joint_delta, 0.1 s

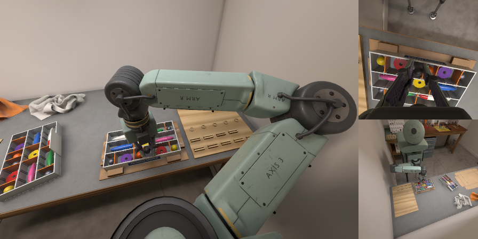R joints 72 109 -64 140 -59 91 61, 497 27 860, 0 0 -100, -20 98 0, 21. Torso joints 532. Base. Head -14 46. Camera 234 -20 1262, 67 -17 -72, -24 -97 0

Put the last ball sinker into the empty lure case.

R501499499498498501497495 B500500500 E500500
